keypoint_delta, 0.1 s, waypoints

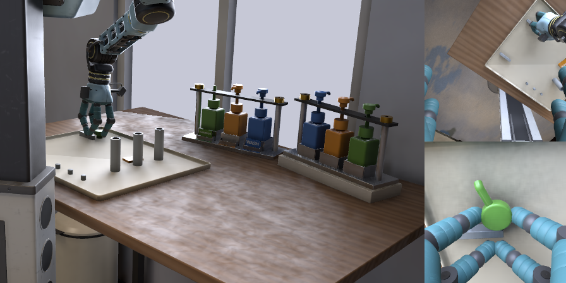R -302 449 1601, -8 99 -9, 71 -1 -70, 22, tips 19 -18 131, 19 20 131, -19 6 130, -19 -6 130. L -473 26 1594, 0 100 0, 100 0 -9, 112, tips 19 66 131, 19 -66 131, -19 -66 131, -19 66 131. Base. Camera 478, 2 28 96, 100 -6 0

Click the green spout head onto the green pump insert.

R510490499512500493488500511t500510496i500484494m500486493r500514493 L500500500501500500501500500 B500500500
